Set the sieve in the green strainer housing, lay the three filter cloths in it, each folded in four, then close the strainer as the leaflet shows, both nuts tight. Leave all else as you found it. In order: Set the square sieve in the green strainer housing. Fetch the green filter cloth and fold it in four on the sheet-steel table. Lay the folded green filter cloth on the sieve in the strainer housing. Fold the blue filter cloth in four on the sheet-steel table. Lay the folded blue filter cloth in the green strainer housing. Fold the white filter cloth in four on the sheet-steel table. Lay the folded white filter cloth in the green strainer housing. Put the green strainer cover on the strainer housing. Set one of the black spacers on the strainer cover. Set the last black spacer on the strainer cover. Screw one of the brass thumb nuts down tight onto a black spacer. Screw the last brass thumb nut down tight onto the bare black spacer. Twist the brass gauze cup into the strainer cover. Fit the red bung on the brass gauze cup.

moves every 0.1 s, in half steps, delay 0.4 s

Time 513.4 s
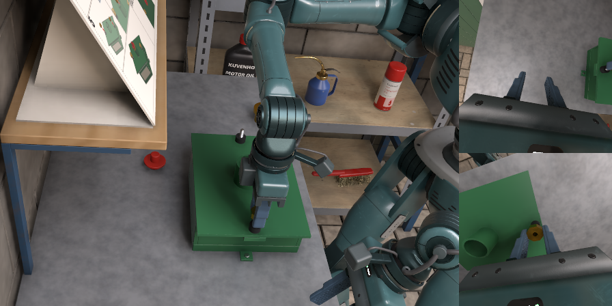C541 R533676412500600500505500400029e531612487 L553670360447585499497500600040e649603333

R501506502500582500500
R501506502500592500500
R500504500502592499500
R500506500502592499500
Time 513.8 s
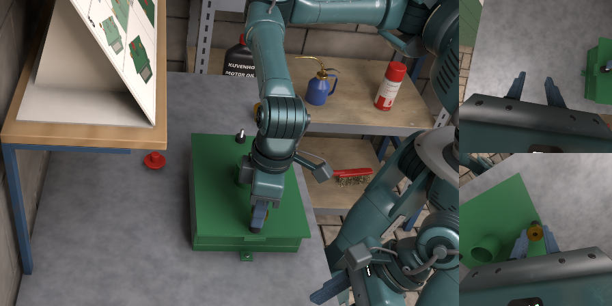C541 R533676412500600500484500401029e531612487 L553670360447585499497500600040e649603333

R500506500500592500500
R500506503500592500500
R500506503500592497500
R501506502500594497500
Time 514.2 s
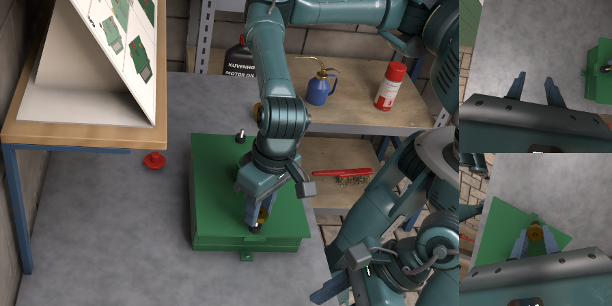C541 R533676412500600500426500433029e531612487 L553671360447585499497500600040e649603333

R500506500502592499500
R500506500502592499500
R501506502500592500500
R500506503500592500500
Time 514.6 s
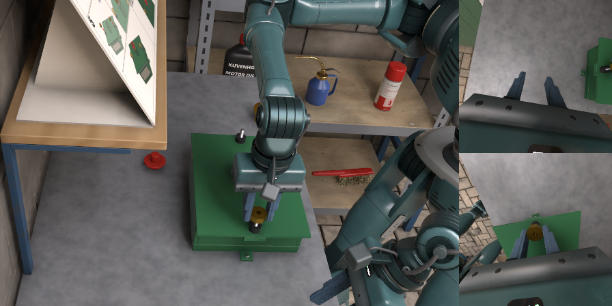C541 R533676412501600500400501497029e531613487 L553670360447585499497500600040e649603333

R500506503502592499500
R500506500502592499500
R500506500502594499500
R500506500500592497500
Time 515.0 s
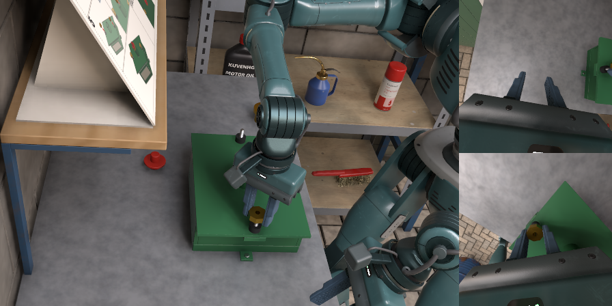C541 R533676412500600499421501562029e531614487 L553670360447585499497500600040e649603333

R501506502499592498500
R501506502500592500500
R502506499502592499500
R502506499502592499500
